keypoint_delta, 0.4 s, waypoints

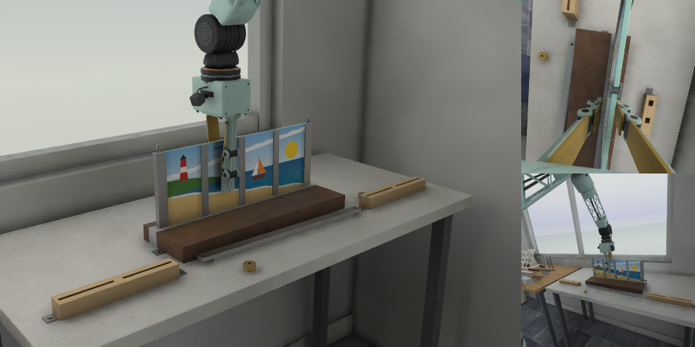R -88 453 1358, 0 100 0, -65 0 76, 30. Base. Camera 567, 0 31 95, 100 -1 0

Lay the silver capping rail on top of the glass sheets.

R500493500506500493494500507 B500500500
